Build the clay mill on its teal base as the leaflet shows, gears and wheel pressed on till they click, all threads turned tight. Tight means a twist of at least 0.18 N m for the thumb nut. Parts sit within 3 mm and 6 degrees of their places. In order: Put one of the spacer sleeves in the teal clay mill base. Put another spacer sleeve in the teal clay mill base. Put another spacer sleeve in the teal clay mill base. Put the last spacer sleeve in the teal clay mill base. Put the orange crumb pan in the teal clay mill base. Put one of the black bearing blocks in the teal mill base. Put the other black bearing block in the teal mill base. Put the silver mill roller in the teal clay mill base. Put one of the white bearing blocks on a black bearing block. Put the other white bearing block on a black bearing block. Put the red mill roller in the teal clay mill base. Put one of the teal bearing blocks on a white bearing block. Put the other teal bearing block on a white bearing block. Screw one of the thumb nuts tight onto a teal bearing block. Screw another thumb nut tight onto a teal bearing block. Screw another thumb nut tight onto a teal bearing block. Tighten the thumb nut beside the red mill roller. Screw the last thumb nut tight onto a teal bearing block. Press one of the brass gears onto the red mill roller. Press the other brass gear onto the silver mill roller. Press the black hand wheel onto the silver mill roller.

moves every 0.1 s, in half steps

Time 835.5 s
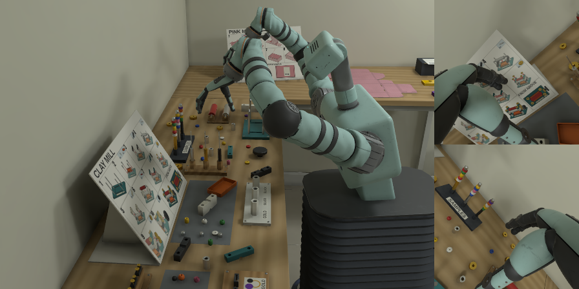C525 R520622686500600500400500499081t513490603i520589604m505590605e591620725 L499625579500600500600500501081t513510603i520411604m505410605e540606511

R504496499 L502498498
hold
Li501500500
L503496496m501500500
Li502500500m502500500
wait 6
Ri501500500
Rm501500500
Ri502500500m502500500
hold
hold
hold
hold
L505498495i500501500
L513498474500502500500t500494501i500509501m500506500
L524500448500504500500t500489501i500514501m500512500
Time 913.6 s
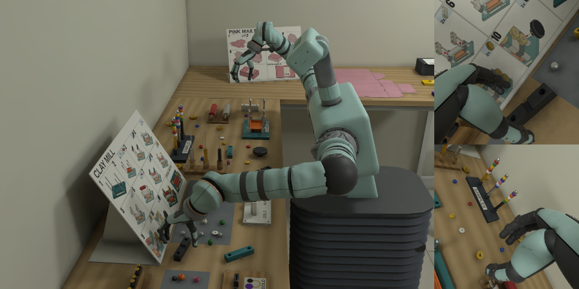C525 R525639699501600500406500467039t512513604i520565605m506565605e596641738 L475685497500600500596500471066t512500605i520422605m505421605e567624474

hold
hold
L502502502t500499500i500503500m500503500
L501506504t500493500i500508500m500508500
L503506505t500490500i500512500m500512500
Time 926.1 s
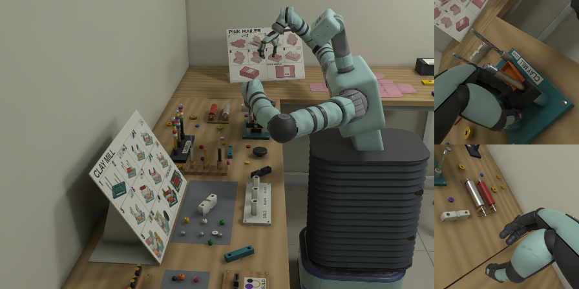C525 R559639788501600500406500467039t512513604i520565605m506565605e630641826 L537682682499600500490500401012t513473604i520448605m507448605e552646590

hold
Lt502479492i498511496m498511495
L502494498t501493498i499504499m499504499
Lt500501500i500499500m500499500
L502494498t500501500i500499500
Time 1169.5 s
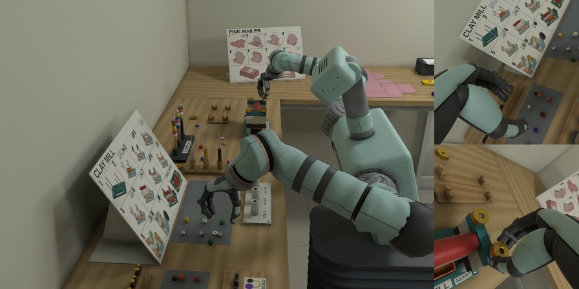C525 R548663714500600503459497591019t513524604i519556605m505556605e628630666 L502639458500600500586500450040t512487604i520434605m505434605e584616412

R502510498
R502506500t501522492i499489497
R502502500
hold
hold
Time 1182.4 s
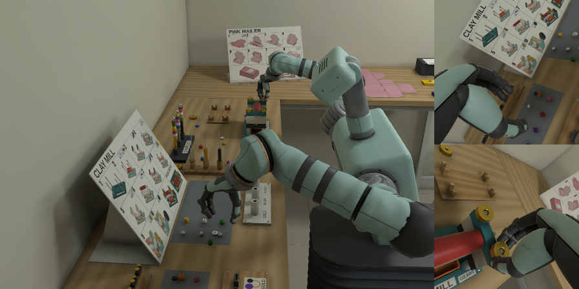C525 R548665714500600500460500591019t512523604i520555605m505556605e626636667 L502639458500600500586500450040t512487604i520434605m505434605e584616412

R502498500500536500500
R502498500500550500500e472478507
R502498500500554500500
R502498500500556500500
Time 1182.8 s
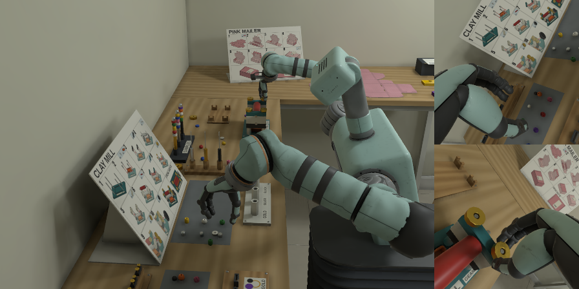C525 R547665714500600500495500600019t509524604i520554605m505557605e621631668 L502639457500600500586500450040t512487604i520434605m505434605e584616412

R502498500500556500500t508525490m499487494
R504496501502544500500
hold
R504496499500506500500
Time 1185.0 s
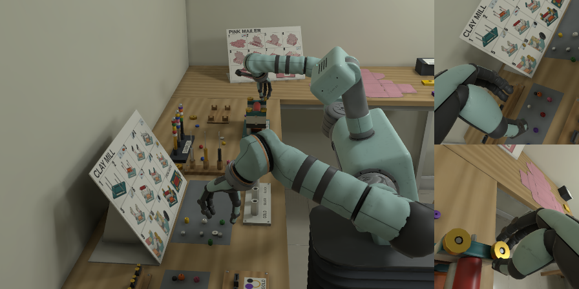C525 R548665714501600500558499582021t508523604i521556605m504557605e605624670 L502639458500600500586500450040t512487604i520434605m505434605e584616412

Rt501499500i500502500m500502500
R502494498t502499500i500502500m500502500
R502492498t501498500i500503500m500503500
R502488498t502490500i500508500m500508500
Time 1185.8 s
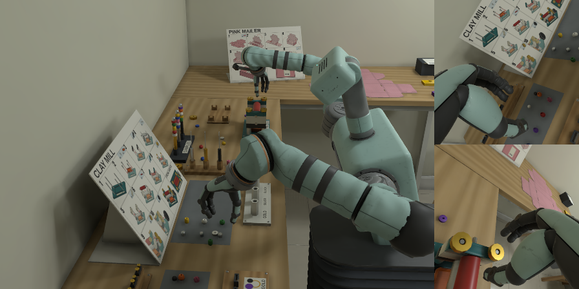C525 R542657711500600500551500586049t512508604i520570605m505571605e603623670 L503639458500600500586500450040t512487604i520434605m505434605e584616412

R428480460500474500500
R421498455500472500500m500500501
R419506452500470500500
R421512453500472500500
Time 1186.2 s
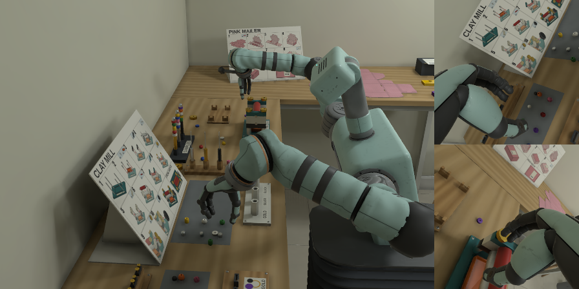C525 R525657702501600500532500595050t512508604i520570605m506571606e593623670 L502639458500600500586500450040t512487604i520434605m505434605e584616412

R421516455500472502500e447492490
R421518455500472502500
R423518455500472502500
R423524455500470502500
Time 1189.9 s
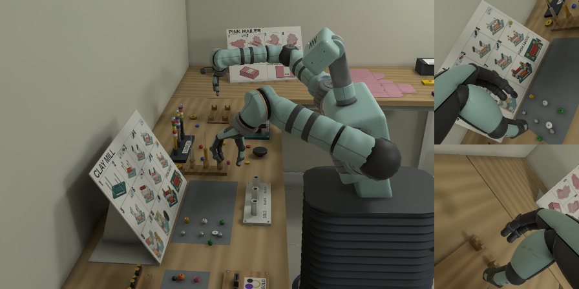C525 R497668748501600500491500600050t512508604i520570605m506571606e575623728 L508639521500600500586500449040t512487604i520434605m505434605e589616476

R467518482500486502500
R448528472500478502500
R432534463500474502500
R426540460500472500500
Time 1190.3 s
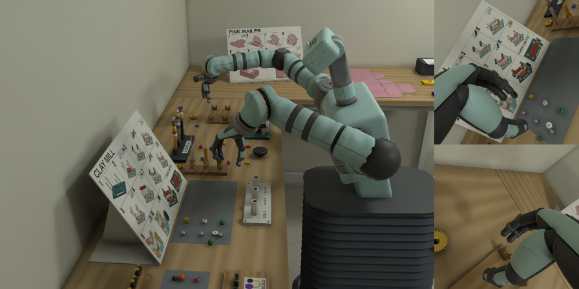C525 R484676741500600500475500597050t512508604i520570605m506571606e567627725 L508639521500600500586500449040t512487604i520434605m505434605e589616476

R430542460500472500500
R449540470500476502500
R467536480500482502500
R485520491500490502500
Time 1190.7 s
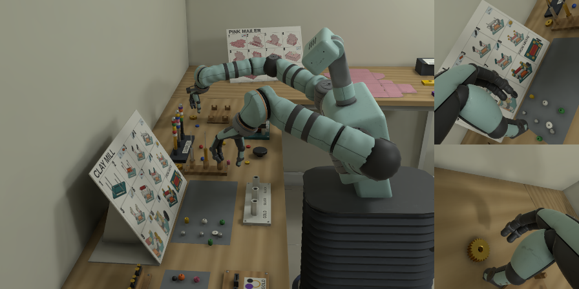C525 R474685735501600500460501592050t512508604i520570605m506571606e559632721 L508639521500600500586500449040t512487604i520434605m505434605e589616476

hold
hold
R493516497502500502500t500504501i500497501m500497500
R481536494t501505500i500498500m500498499
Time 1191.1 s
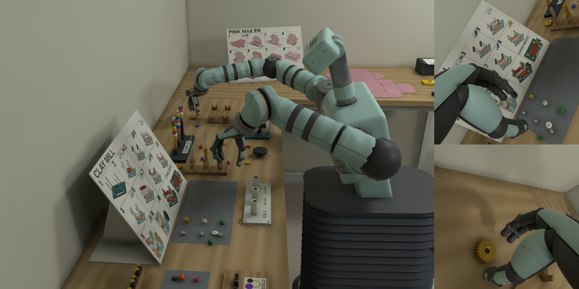C525 R472688735500600500459500591047t512509604i520569605m506569606e558633720 L508639521500600500586500449040t512487604i520434605m505434605e589616476

R486536497t501514499i499493500m500494499
R496524499t500501500i500499500m500499500
R502510498t501511498i500493499m500493499
Rt500496500i500501500m500499500
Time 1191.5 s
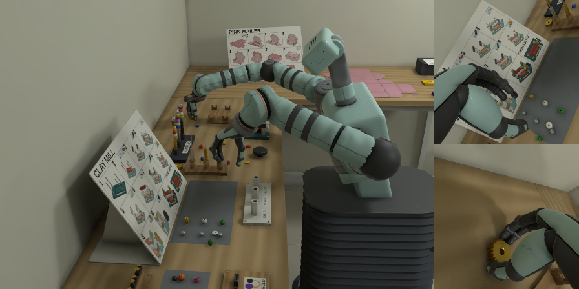C525 R470693735500600500459499591033t513518604i520563605m505564605e555637719 L508639521500600500586500449040t512487604i520434605m505434605e589616476

R504496501i500501500
Rt499494501
hold
hold
Rt500506500i500495500m500495500
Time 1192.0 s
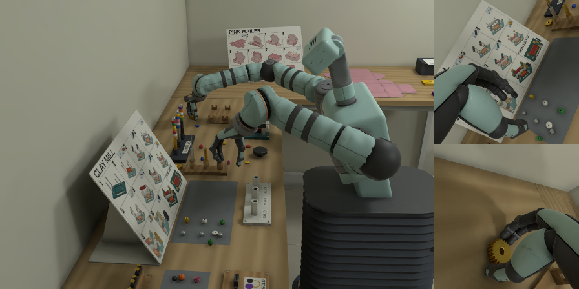C525 R470693735500600500459499591040t513513604i520565605m506565605e555637719 L508639521500600500586500449040t512487604i520434605m505434605e589616476

Rt500512500i500489500m500489500
Rt500513500i500489500m500489500
Rt500504500i500499500m500499500
Rt501514496i499497499m499496498
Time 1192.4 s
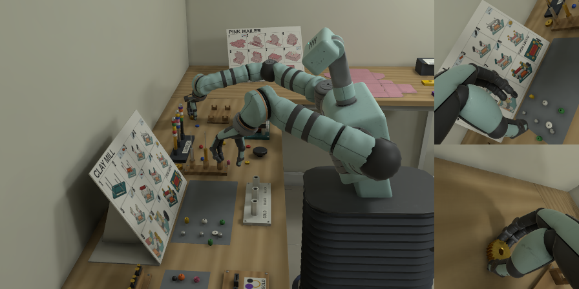C525 R471692735500600500459499591027t512519605i520558606m506558606e555637719 L508639521500600500586500449040t512487604i520434605m505434605e589616476

Rt503525491i498491497m499491495
Rt503527489i498487496m499487494
hold
Rt503527489i499484495m500484494
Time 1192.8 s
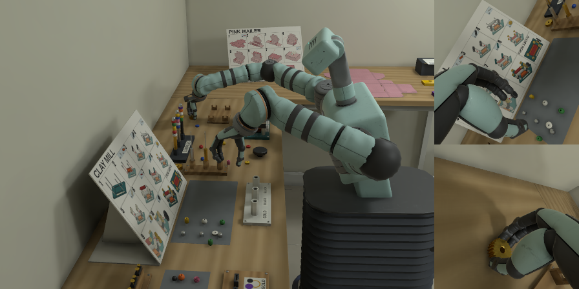C525 R470693735500600500459499591024t513523604i520559605m504559604e555637719 L508639521500600500586500449040t512487604i520434605m505434605e589616476

Rt502527490m500485495
hold
hold
R502482498
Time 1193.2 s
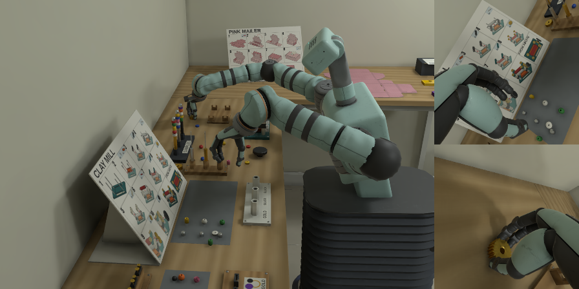C525 R471693735500600500459499591023t512522604i521557605m504558605e555637719 L508639521500600500586500449040t512487604i520434605m505434605e589616476

R502466498498498502500
R506444501487494506500
R510426502476492510500
R512416502469490513500e530470516
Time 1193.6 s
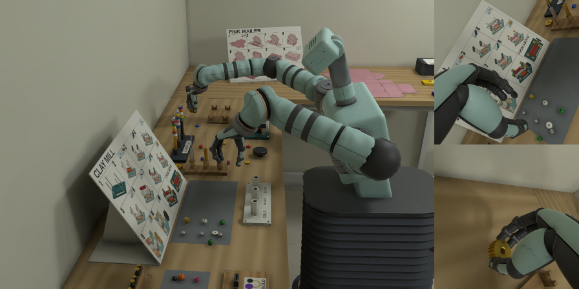C525 R471682735496600491456506589023t512522604i521557605m504559605e559633721 L508639521500600500586500449040t512487604i520434605m505434605e589616476

R514412501467490514500
R525412499467490514500
R535420496467488514500
R550428493467488514500
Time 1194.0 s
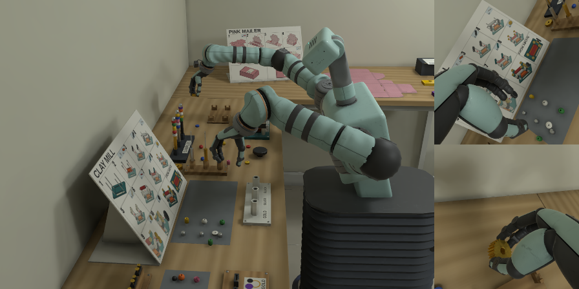C525 R475664733487593466447522582023t512522604i521557605m504559605e569627726 L508639521500600500586500449040t512487604i520434605m505434605e589616476

R561440489469490514500
R559456489473490511500
R549472491478492508500
R526486493
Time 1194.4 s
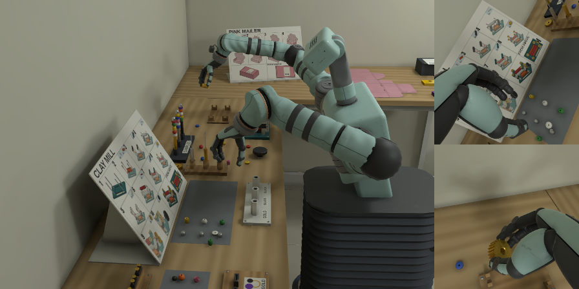C525 R487654731482583448439532572023t512522604i521557605m504559605e583625731 L508639521500600500586500449040t512487604i520434605m505434605e589616476

R509496498
hold
hold
hold
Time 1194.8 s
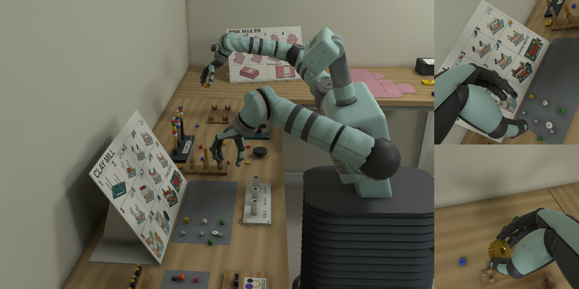C525 R487654730482582446439533572023t512522604i521557605m504559605e584625731 L508639521500600500586500449040t512487604i520434605m505434605e589616476

Re494510501
Re493522503
Re487528504
Rt504527490i496486496m501484494e487532504
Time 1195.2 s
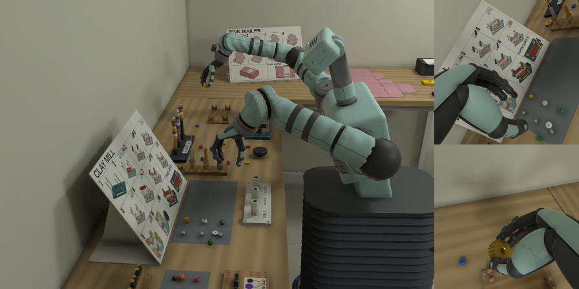C525 R488654730482582446439533572023t512522604i521557605m504559605e583628732 L508639521500600500586500449040t512487604i520434605m505434605e589616476

Re487534504
Re485538503
Re480542500 Le492508499
Re478548498
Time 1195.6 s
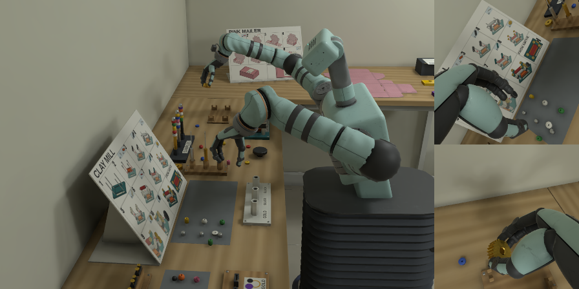C525 R488654730482582446439533572023t513522604i520557605m505558605e581636733 L508639521500600500586500449040t512487604i520434605m505434605e589617476

Re476550496
Re469554492
Re464558487
Re470546486
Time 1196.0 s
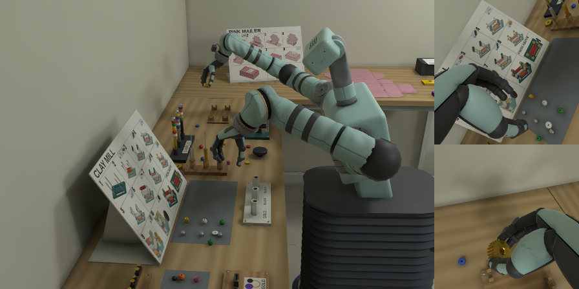C525 R488654730482582446439533572023t513522604i520557605m505558605e575647732 L508639521500600500586500449040t512487604i520434605m505434605e589617476

hold
hold
Rt502528489m500486494
hold
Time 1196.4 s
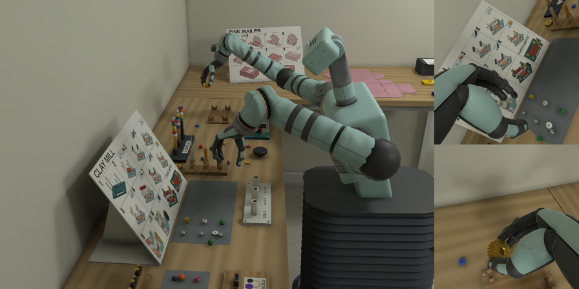C525 R488654730482582446439533572023t513522604i520557605m505558605e574650731 L508639521500600500586500449040t512487604i520434605m505434605e589616476

hold
B500492500
B499477500
B498462501
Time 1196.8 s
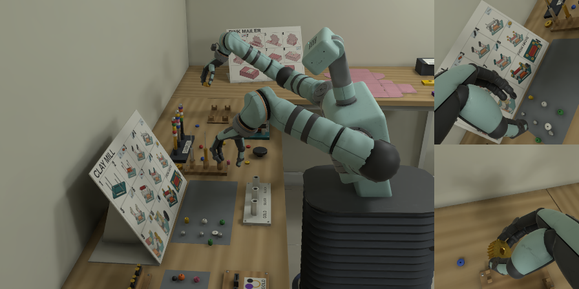C525 R488653732482583447439533572023t513522604i520557605m505558605e574649735 L508640523500600501586500449040t512487604i520434605m505434605e590617480

B497455501
B497455500
B498464500
B499479500
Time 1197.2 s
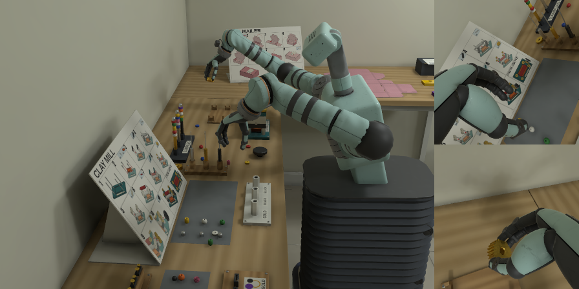C525 R491655755482582446438534571023t513522604i520557605m505558605e577649753 L512638546500600499586500450040t512487604i520434605m505434605e593616498

hold
hold
hold
hold
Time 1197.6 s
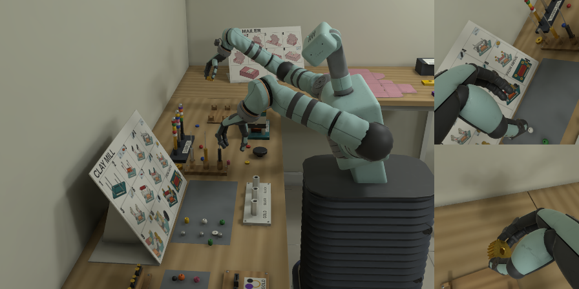C525 R491653753482583447438533572023t513522604i520557605m505558605e577649755 L511639544500600500586500450040t512487604i520434605m505434605e593616500

hold
hold
hold
hold
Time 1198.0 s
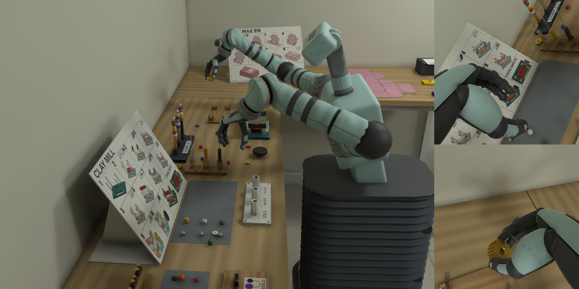C525 R491654755482582446439533572023t513522604i520557605m505558605e577649755 L511639546500600499586500450040t512487604i520434605m505434605e593616500

R520488493491498504500
R542484492480494508500
R565484488473490511500
R581486483469488513500e577522523
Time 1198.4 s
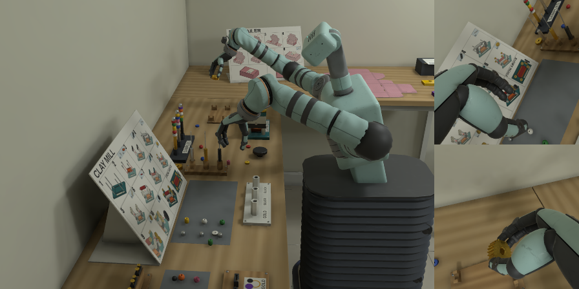C525 R499652752480574436434538565023t513522604i520557605m505558605e587650758 L511639545500600500586500450040t512487604i520434605m505434605e593616500

R586492477467488512500e576542516
R586502475465488514500e570560509
R586510475465488514500e565576500
R586516475465488512500e561582491
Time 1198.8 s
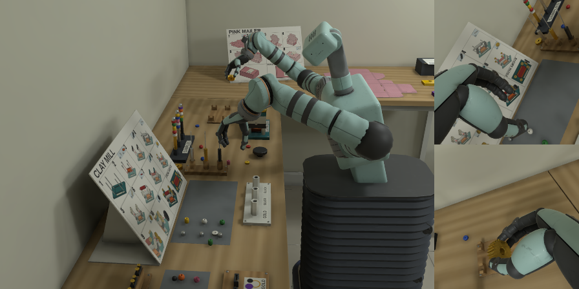C525 R517651746479554418425544549023t512522604i520557605m505558605e603663761 L511639545500600500586500450040t512487604i520434605m505434605e593616500

R584524475465486512500e556586482
R580532472467486514500e554590473
R573544471467486514500e552592463
R565552469465486514500e546592452
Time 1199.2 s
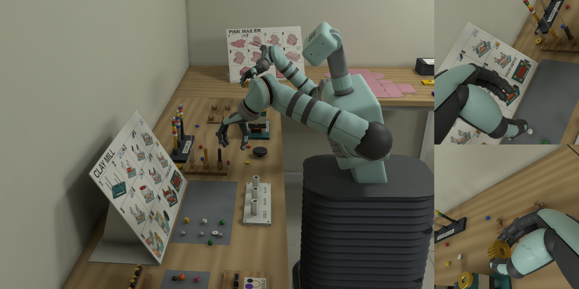C525 R534658740482530406416545531023t512522604i520557605m505558605e616683755 L511639545500600500586500450040t512487604i520434605m505434605e593617500

R552560463465488514500e535592442
R538564458467488512500e527588434
R520550457473488511500
R508532459480490508500
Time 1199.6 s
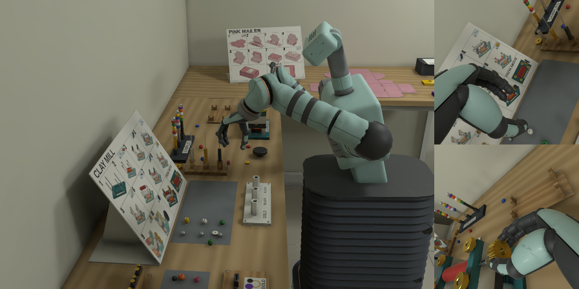C525 R542670732488506401410542513023t512522604i520557605m505558605e622701742 L511639545500600500586500450040t512487604i520434605m505434605e593617500

R503514474489494504500
R501502492496498501500
hold
hold
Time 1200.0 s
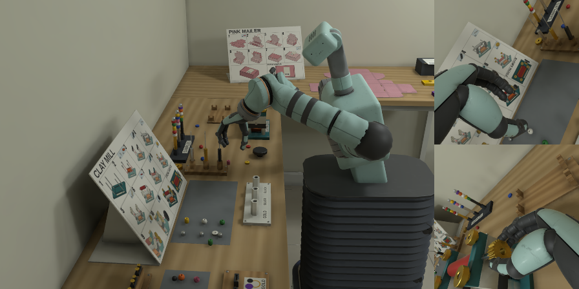C525 R542672729490500400409541509023t512522604i520557605m505558605e622704739 L511639545500600500586500450040t512487604i520434605m505434605e593617500

hold
hold
R502498500
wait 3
R500496498500502500500
R499496496502504500500
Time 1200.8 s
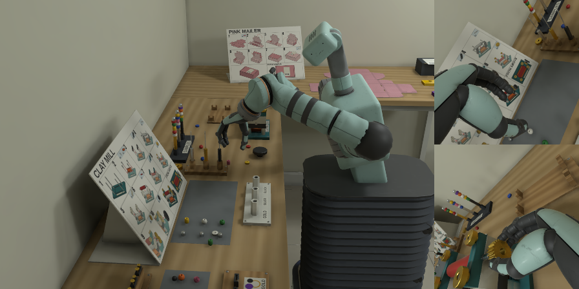C525 R542672728489500401409541510023t512522604i520557605m505558605e622704738 L511639545500600500586500450040t512487604i520434605m505434605e593617500

R500496492
R502496490
R502496488
R500498488
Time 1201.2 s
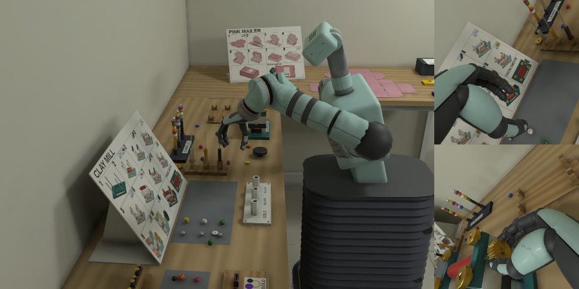C525 R542672726488501401409541511023t512522604i520557605m505558605e622705738 L511639545500600500586500450040t512487604i520434605m505434605e593617500

R500498488
R502496488
R502496488
R500496490
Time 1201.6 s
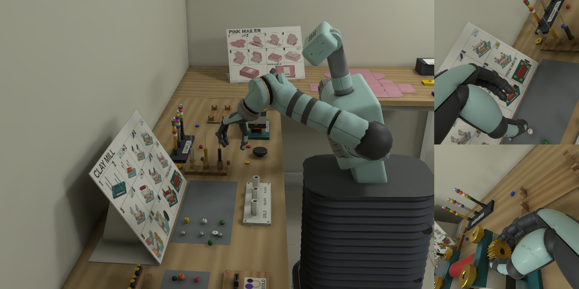C525 R541672724488501401409541511023t512522604i520557605m505558605e622705737 L511639545500600500586500450040t512487604i520434605m505434605e593617500

R500498490e491508492
R500498488
R500498488
R500498490
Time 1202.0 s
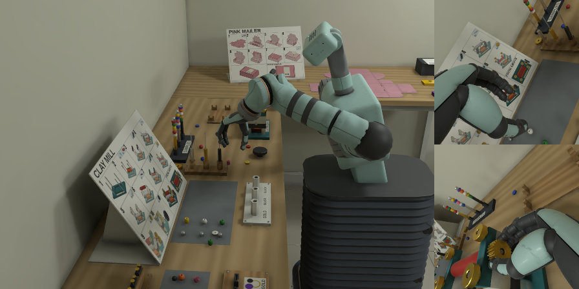C525 R541672721488501401409541511023t512522604i520557605m506558605e622707735 L511639545500600500586500450040t512487604i520434605m505434605e593617500

R501498494
hold
hold
R500498500t502519494i499491497m500490496
R502498502t500505499i500498499m500498499
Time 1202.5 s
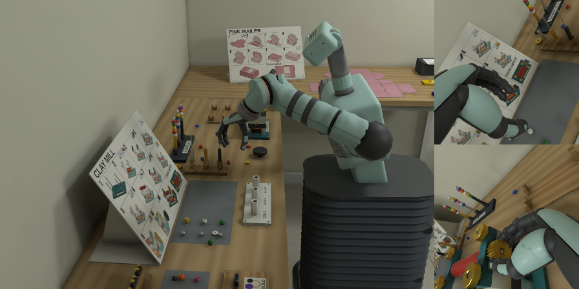C525 R541672721489501401409541511024t512521604i520557605m506558605e621707735 L511639545500600500586500450040t512487604i520434605m505434605e592617500

R502498502t500499500i500501500m500501500
R501496504t500499500i499502500m500502500
Rt500499500i499502500m500502500
R503498505t500499500i500503500m500502500
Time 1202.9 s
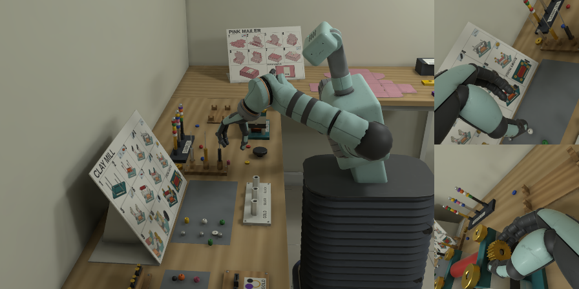C525 R541672722489501401409541511029t512518605i519559605m506561605e622706736 L511639545500600500586500450040t512487604i520434605m505434605e593617500

R504498513t500497499i500504500m500504500
R505498519i500502500m500502500
R504498513t500497500
Rt501499500
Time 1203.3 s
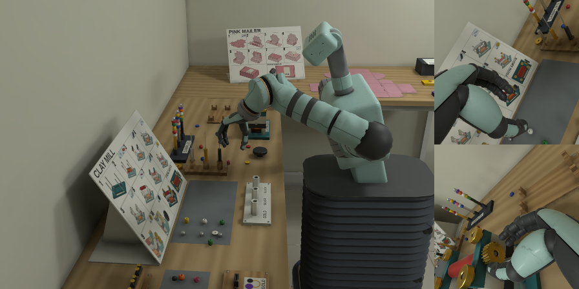C525 R541672725489501401409541511035t512515604i520562605m506563605e622705737 L511639545500600500586500450040t512487604i520434605m505434605e593617500

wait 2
Rt500505500i500496500m500495500
hold
Ri500496500m500495500
Rt500503500i500496500m500495500
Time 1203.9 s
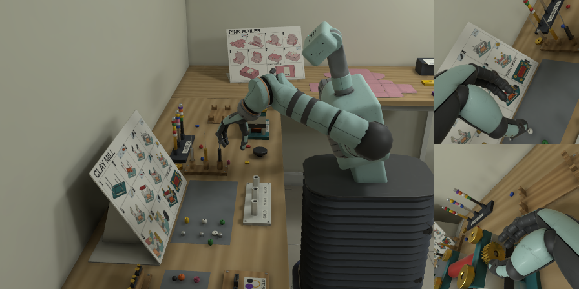C525 R541672725489501401409541511026t513520604i520558605m506558605e622705737 L511639545500600500586500450040t512487604i520434605m505434605e593617500

Rt500503500i500496500m500495500
Rt500503500i500496500m500495500
Rt500503500i500496500m500495500
Rt500503500i500496500m500495500
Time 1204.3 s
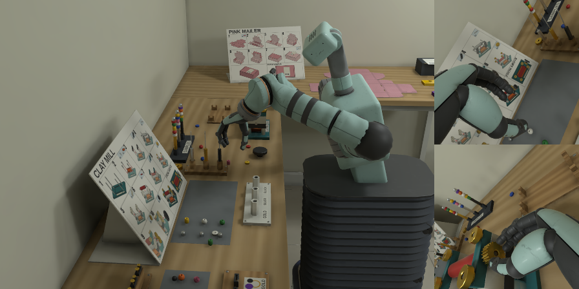C525 R541672725489501401409541511018t513523604i520554605m506552605e622705737 L511639545500600500586500450040t512487604i520434605m505434605e593617500

Rt500503500i500496500m500495500
Rt500504500i500496500
Ri500496500
Rt500504500
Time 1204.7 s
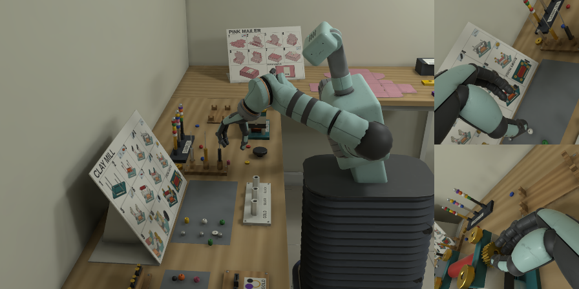C525 R541672725489501401409541511009t513527604i520549605m506548605e622705737 L511639545500600500586500450040t512487604i520434605m505434605e593617500

Rt500504500
Rt499500500
Rt500507498i500496499m499496498
Rt500501500i501500500m500501500
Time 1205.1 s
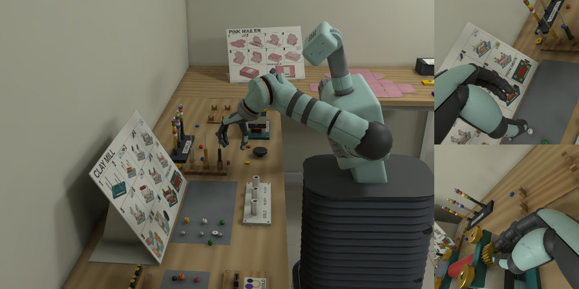C525 R541672725489501401409541511004t513530604i520546605m505547605e622705737 L511639545500600500586500450040t512487604i520434605m505434605e593617500

R503498496t501507498i500498499m500497499
R501498492t502514494i498494497m500494497
R500496488t503522490i497490496m499490495
R499496486t499495502i501503501m500504501
